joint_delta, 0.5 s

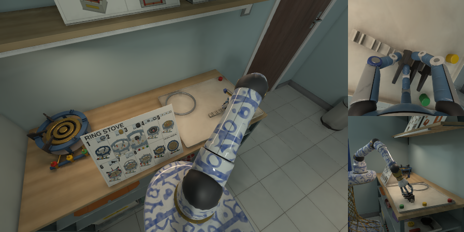R joints 59 61 -4 74 44 40 -2, 440 -505 854, 45 -1 -89, -3 -100 0, 26, tips 0 -20 146, 19 11 146, -18 11 146. Torso joints 583. Base. Camera 7 117 1600, 55 -28 -79, -46 -89 0

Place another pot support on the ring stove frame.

R501505501498501497498485t500510500i493496500m507495500 B500500500
